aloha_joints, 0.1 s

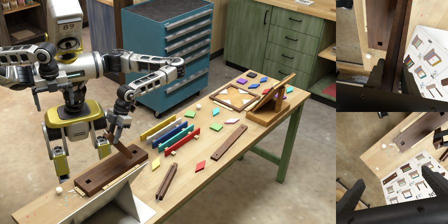R joints 137 28 -105 92 -49 98 -119, 389 -107 469, 0 0 -100, 0 100 0, 110. L joints 94 53 -95 126 88 -62 6, 382 98 237, 17 -39 -91, 93 37 1, 30. Torso joints 456. Base. Camera 1615 -174 1225, -76 33 -56, 39 92 1
[1.641, 0.928, -1.663, 2.208, 1.528, -1.083, 0.097, 0.27, 2.391, 0.497, -1.827, 1.604, -0.856, 1.714, -2.076, 1.00, 0.456, 0.000, 0.000, 0.000]

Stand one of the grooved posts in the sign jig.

[1.550, 0.864, -1.605, 2.253, 1.337, -0.864, 0.288, 0.00, 2.391, 0.497, -1.827, 1.604, -0.856, 1.714, -2.076, 1.00, 0.456, 0.000, 0.000, 0.000]
